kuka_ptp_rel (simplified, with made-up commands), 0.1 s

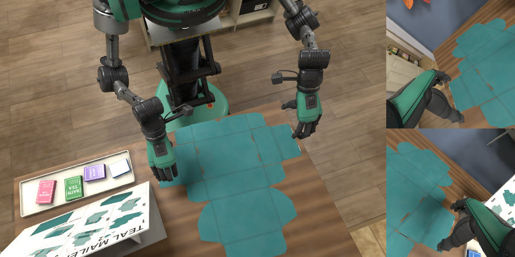R joints 27 21 -11 115 17 -97 21, 514 -212 885, -8 1 -100, 100 -5 -8, 90, tips 15 -6 125, 21 99 125, 4 101 125, -12 100 122, -28 101 104. L joints 40 40 -26 114 37 -92 32, 523 206 921, -8 0 -100, -100 5 8, 90, tips 15 6 125, 21 -99 125, 4 -100 125, -12 -101 122, -28 -101 104. Torso joints 240. Base. Camera 700 -198 1598, -35 12 -93, 32 95 1

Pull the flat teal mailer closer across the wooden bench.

R: PTP_REL {A1 1.76, A2 -0.78, A3 -1.09, A4 -3.61, A5 -0.65, A6 0.98, A7 -0.09}
R: GRIP(89.9)
L: PTP_REL {A1 1.85, A2 -2.31, A3 -1.71, A4 -5.79, A5 -0.68, A6 2.40, A7 -2.43}
L: GRIP(90.1)
